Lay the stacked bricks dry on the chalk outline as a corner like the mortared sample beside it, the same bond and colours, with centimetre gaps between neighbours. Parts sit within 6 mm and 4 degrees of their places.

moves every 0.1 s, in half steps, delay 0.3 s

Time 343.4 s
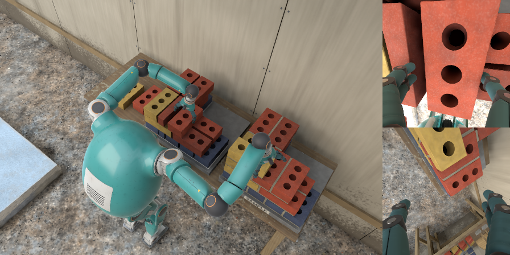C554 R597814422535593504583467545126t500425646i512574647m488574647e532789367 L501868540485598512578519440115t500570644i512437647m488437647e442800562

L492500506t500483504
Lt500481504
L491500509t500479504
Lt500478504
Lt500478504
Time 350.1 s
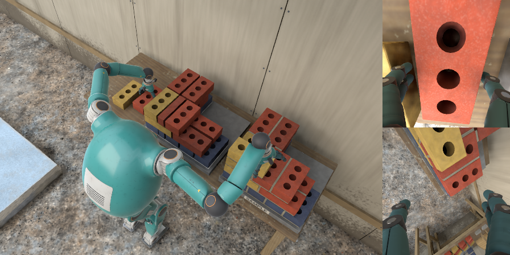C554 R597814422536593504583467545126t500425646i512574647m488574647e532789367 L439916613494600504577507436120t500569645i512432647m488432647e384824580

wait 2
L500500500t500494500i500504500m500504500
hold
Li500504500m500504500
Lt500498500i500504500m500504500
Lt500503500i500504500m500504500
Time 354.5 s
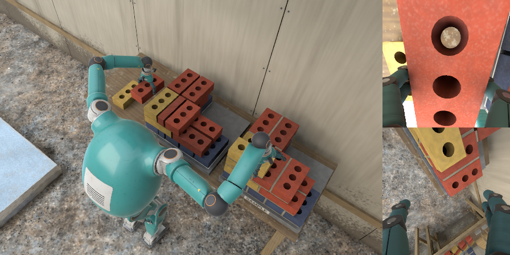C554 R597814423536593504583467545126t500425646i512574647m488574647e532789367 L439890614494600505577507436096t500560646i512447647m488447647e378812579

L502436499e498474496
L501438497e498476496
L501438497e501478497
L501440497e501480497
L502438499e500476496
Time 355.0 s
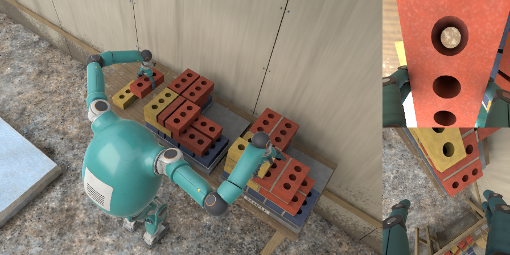C554 R597814423535593504583467545126t500425646i512574647m488574647e532790367 L439878614494600505577507436096t500560646i512447647m488447647e377807578

L501438497e500476496
L501438497e500478496
L501438497e503480496
L503440496e503482496
L505448493e504488498
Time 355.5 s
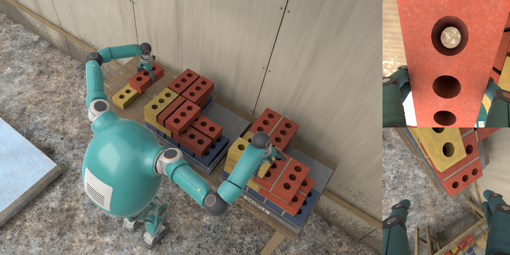C554 R597814423536593504583467545126t500425646i512574647m488574647e532790367 L439865614494600505577507436096t500560646i512447647m488447647e376802577

L516458483e508486498
L532466466e519488502
L550472445500500500500e526490502
L565482429e539492505
L573482420500498500500e545490504
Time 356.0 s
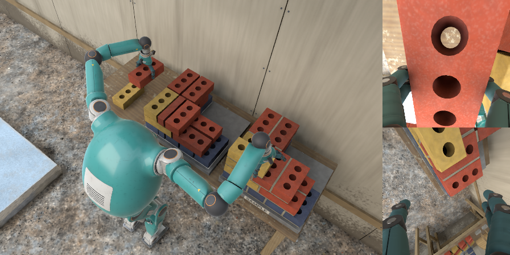C554 R597814423535593504583467545126t500425646i512574647m488574647e532790367 L440855612494600504577507436096t500560646i512447647m488447647e377799576

L576486416e555486503
L573486420e559486501
L573484420499500498500e565492500
L573484420e566494497
L574484417e571490493
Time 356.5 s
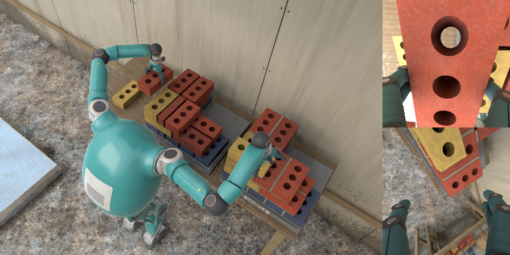C554 R597814423535593504583467545126t500425646i512574647m488574647e532789367 L457853594494600505577508437096t500560646i512447647m488447647e388797578

L572486418499498498500e575490488
L573486420e575490484
L574484421e581490479
L572486420e583490473
L572484420502498499500e580490468
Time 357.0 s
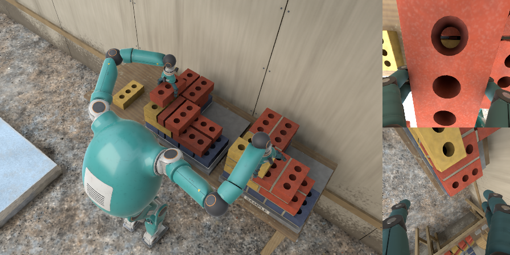C554 R597814423535593504583467545126t500425646i512574647m488574647e532790367 L478853572494600504578507437096t500560646i512447647m488447647e407796577

L572482420e582494462
L572486420e581494456
L572486420e582494449
L573484420e578492442
L572486418499500498500e577496436
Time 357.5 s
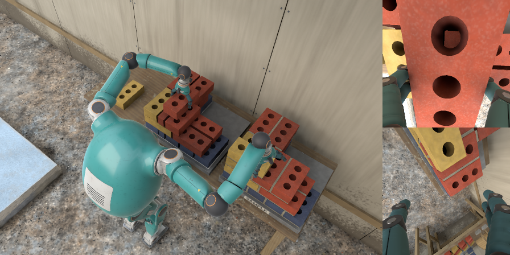C554 R597814423535593504583467545126t500425646i512574647m488574647e532790367 L498853551494600505579508439096t500560646i512447647m488447647e430795569

L567490425e568498436
L562502432501498497500e562506437
L548522448e549516450
L527542470e527526475
L510548488e514528493
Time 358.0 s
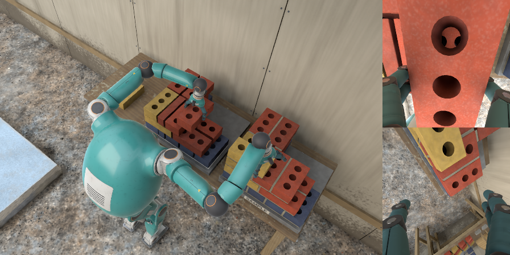C554 R597814422535593504583467545126t500425646i512574647m488574647e532790367 L518853530494600504579507439096t500560646i512447647m488447647e451796553

L499530498e504518503
L496508502e499504503
Le498494501
L499486498
hold
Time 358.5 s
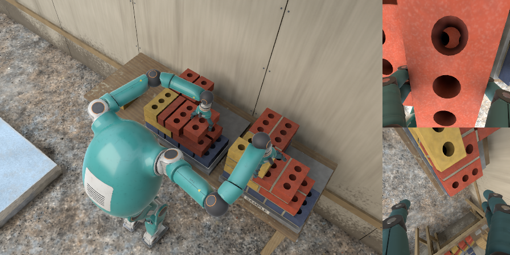C554 R597814423535593504583467545126t500425646i512574647m488574647e532790367 L525866522494600505579507440096t500560646i512447647m488447647e459803546

hold
L496494500
L496504500498502501500
L496520500
L499530498500500500500
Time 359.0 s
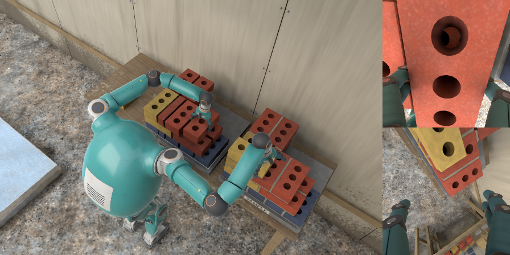C554 R597814423535593504583467545126t500425646i512574647m488574647e532789367 L525867522495600505579507439096t500560646i512447647m488447647e459803546

L498524496
L499510498
L500496500
hold
hold
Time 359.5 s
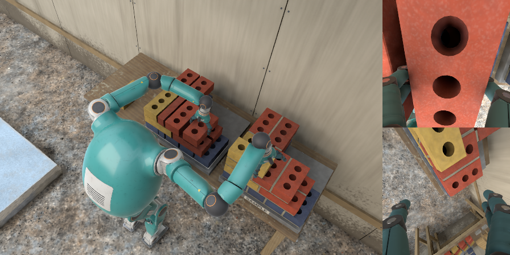C554 R597814423535593504583467545126t500425646i512574647m488574647e532790367 L525876522494600504579508439096t500560646i512447647m488447647e460808547

hold
hold
L498486496
L496484497
hold
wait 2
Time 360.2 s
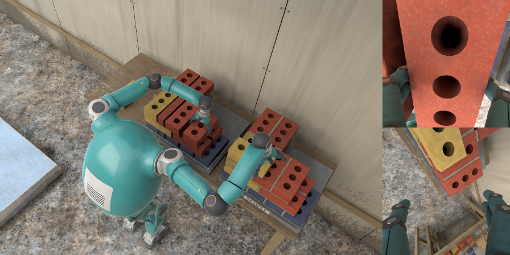C554 R597814423535593504583467545126t500425646i512574647m488574647e532790367 L525877522494600504579508439096t500560646i512447647m488447647e460809547

L499498498t500480501i500516500m500516500
Lt500499500i500500501m500500501
Lt500502500i500499500m500499500
Lt500503500i500498500m500498500
Lt500503500i500497500m500497500
Lt500505500i500493500m500492500
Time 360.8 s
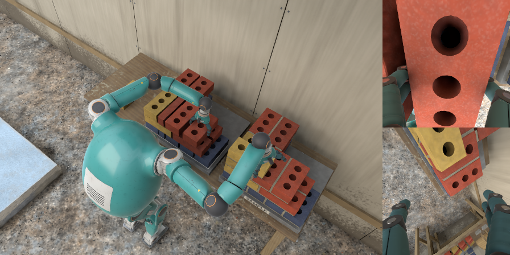C554 R597814422536593504583467545126t500425646i512574647m488574647e532789367 L525877522494600504579507439098t500561645i512446647m488446647e460809547

Lt500503500
Lt500501500
Lt500498500
hold
L500490500
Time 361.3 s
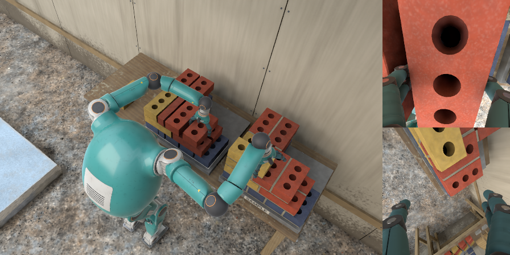C554 R597814422535593504583467545126t500425646i512574647m488574647e532789367 L525876522494600504579507439111t500567645i512439647m488438647e459809547

L500474500
L502464499504500503500
L502462499506500508500
L499470498508500512500
L493482504511500512500
L488492508509500509500
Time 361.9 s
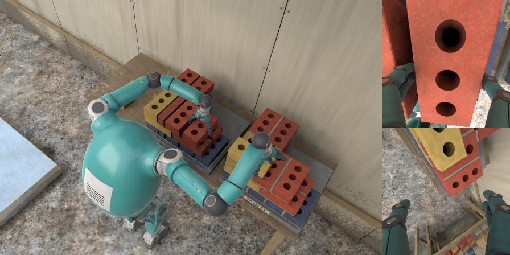C554 R597814422535593504583467545126t500425646i512574647m488574647e532789367 L525872522493600505579508439111t500565645i512438647m488437647e460806546

L484496513
L484498513501500502500t500496501
L489500510t500492502
L492500506t500488503
Lt500486504
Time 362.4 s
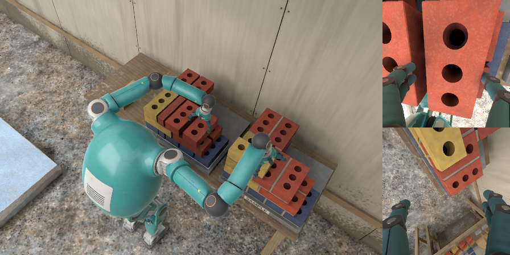C554 R597814422535593504583467545126t500425646i512574647m488574647e532789367 L523868523486598512578519440116t500571644i512438647m488437647e462803542

L493500508t500485504
Lt500484504
Lt500483504
L493500508t500482503
Lt500482503
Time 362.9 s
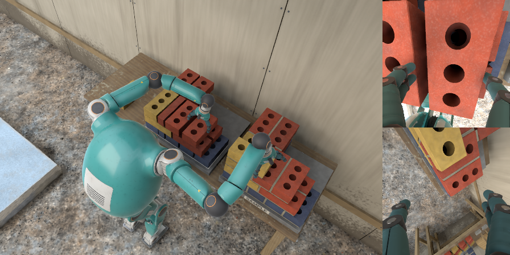C554 R597814422535593504583467545126t500425646i512574647m488574647e532789367 L522868523485598512578519440117t500572644i512438647m488437647e461803544

Lt500482503
L493500508t500482503
hold
L493500508t500483502
L493500508
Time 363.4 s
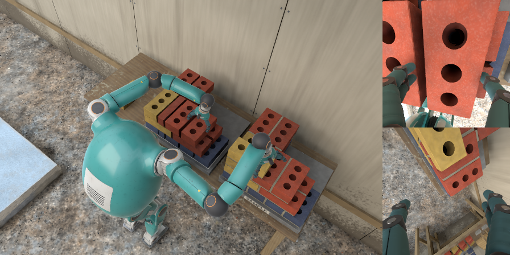C554 R597814422535593504583467545126t500425646i512574647m488574647e532789367 L521868524485598511578519440112t500567645i512438647m488437647e461803544

L499500503
L509498495
L513496491t500489501
Lt500493501
Lt500498501
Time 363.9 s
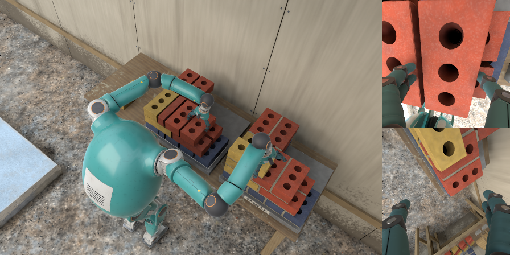C554 R597814422535593504583467545126t500425646i512574647m488574647e532789367 L521868524485598512578519440107t500561646i512438647m488437647e461803544

Lt500501500
Lt500503500
L500494500t500511500i500494500m500495500
L500484500t500513499
L496470505t500512499
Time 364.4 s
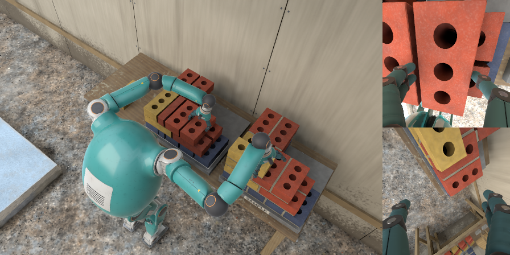C554 R597814422536593504583467545126t500425646i512574647m488574647e532789367 L523867523485598512578519440100t500554647i512438647m488437647e462803542

L488454511t500507499
L470456524499498498500t500503499e467464533
L447474545496498497500
L430490561495500496500
L422498567495500494500
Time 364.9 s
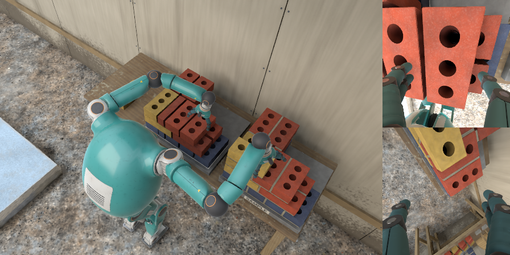C554 R597814422535593504583467545126t500425646i512574647m488574647e532790367 L522861524485598512578519440120t500568646i512432647m488432647e461800543

L419500566492500493500
L419500566492500493500
L420498568495498494500
L420500568495498496500
L420500568496500497500
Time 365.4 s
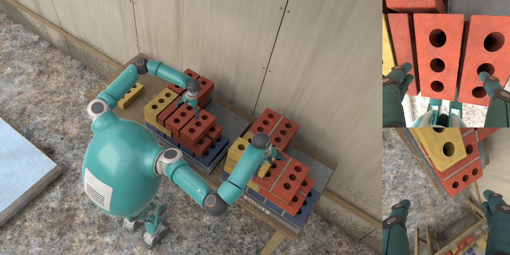C554 R597814422535593504583467545126t500425646i512574647m488574647e532789367 L503857539491599507579512440120t500569646i512432647m488432647e440795563

L420500568e405498529
L420500568e409494520
L422498567
L420498568
L420500568
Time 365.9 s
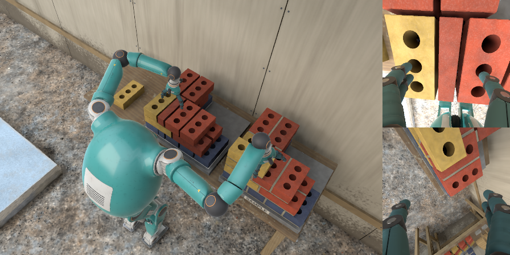C554 R597814422535593504583467545126t500425646i512574647m488574647e532789367 L481857558495600504580506440120t500569646i512432647m488432647e412796576

L420500568
L420500568500498500500
L422500567e422500488
L420500568e429496485
L421506565e435498484
